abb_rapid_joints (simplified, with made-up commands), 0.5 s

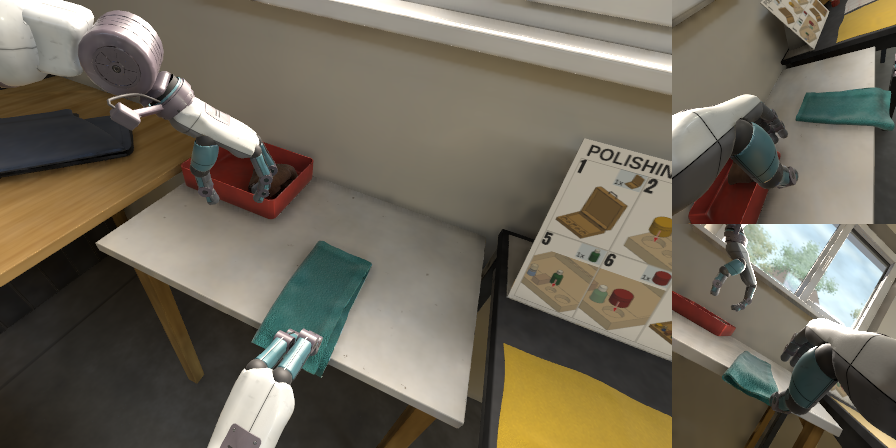R joints 50 45 -93 127 -59 -88 97, 497 -71 63, 75 -1 -67, 67 0 75, 62, tips 21 17 153, 30 99 154, 6 99 154. L joints 98 54 -95 105 74 -41 7, 703 160 142, 0 1 -100, -67 74 1, 58, tips 21 -18 154, 30 -97 154, 6 -97 155. Torso joints 494. Base. Camera 335 -158 514, 70 23 -68, 40 -91 11
T_ROB_R: MoveAbsJ [49.6,44.5,-93.2,126.7,-58.9,-88.5,97.4], v10, fine, tool0;
T_ROB_R: g_MoveTo 61.9;
T_ROB_R: Set_thumb [21.1,16.9,152.9];
T_ROB_R: Set_index [29.7,99.2,154.5];
T_ROB_R: Set_middle [5.9,99.4,154.3];
T_ROB_L: MoveAbsJ [98.0,54.3,-94.8,105.4,74.0,-40.9,7.0], v10, fine, tool0;
T_ROB_L: g_MoveTo 58.1;
T_ROB_L: Set_thumb [21.3,-18.5,153.5];
T_ROB_L: Set_index [30.3,-96.9,154.2];
T_ROB_L: Set_middle [5.7,-97.1,154.8];
Set_torso [494.1];
Set_base [0.0,0.0,0.0];

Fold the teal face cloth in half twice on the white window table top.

T_ROB_R: MoveAbsJ [48.4,41.7,-93.6,121.0,-63.0,-88.6,100.3], v60, fine, tool0;
T_ROB_R: g_MoveTo 62.1;
T_ROB_R: Set_thumb [21.2,16.7,152.9];
T_ROB_R: Set_index [29.6,99.3,154.5];
T_ROB_R: Set_middle [5.9,98.7,154.3];
T_ROB_L: MoveAbsJ [98.0,54.2,-94.7,105.3,74.0,-40.8,6.9], v10, fine, tool0;
T_ROB_L: g_MoveTo 58.6;
T_ROB_L: Set_thumb [21.3,-18.4,153.6];
T_ROB_L: Set_index [30.3,-97.0,154.2];
T_ROB_L: Set_middle [5.7,-97.0,154.8];
Set_base [0.1,0.1,0.0];
